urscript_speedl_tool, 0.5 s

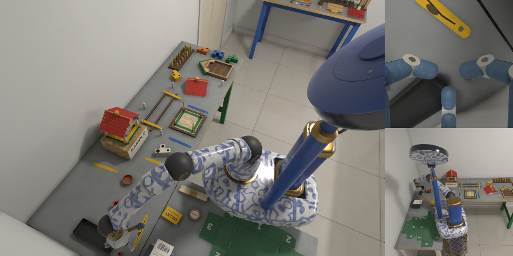R -264 1132 226, 1 100 -1, -14 0 -99, 28, tips 0 -22 132, 19 11 133, -19 11 132. Base. Camera 1183, 2 80 60, 100 -3 0

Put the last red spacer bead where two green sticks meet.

speedl(in_tool([-0.013, 0.077, 0.008, 0.01, 0.00, -0.22]), a=5)
rq_move(205)
set_thumb([0.000, 0.000, 0.000])
set_index([0.000, 0.000, 0.000])
set_middle([0.000, 0.000, 0.000])
set_base([0.000, 0.000, 0.000])
